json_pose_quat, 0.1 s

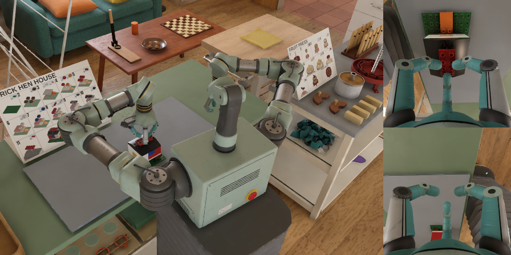R 443 -318 951, 0 0 -100, -93 38 0, 31, tips 0 -24 132, 20 12 133, -20 12 133. L 430 50 959, 1 3 -100, 80 60 2, 23, tips 0 19 133, 17 -10 132, -17 -10 132. Base. Camera -549 553 1965, 61 -46 -65, -56 -83 6
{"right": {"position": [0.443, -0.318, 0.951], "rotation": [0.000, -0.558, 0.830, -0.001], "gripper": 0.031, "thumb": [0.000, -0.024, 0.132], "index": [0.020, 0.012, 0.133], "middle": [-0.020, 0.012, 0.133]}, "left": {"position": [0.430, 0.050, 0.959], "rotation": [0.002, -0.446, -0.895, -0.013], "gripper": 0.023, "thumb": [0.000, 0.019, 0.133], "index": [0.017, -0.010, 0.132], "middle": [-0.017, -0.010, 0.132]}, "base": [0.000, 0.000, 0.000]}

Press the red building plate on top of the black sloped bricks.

{"right": {"rotation": [0.000, -0.558, 0.830, -0.002], "thumb": [0.000, -0.023, 0.132], "index": [0.021, 0.012, 0.133], "middle": [-0.020, 0.012, 0.132]}, "left": {"gripper": 0.016, "thumb": [0.000, 0.015, 0.132], "index": [0.013, -0.008, 0.132], "middle": [-0.013, -0.008, 0.132]}}
